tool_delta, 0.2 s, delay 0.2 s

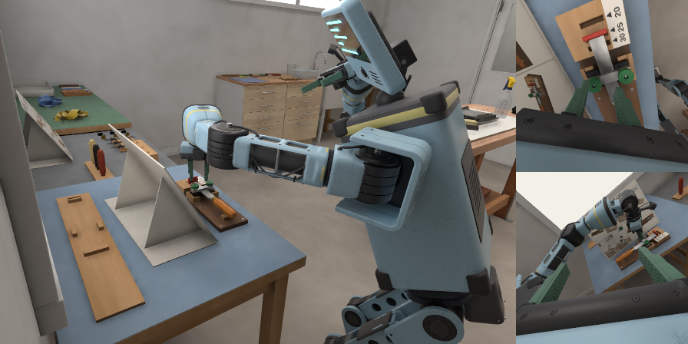R 191 149 1086, -80 37 -47, -35 34 87, 110. L -172 473 1040, 0 100 -1, 100 0 9, 39. Base. Camera 567, 3 39 92, 100 -7 0

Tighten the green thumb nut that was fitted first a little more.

R500500500 L494489504500500427500 B500500500
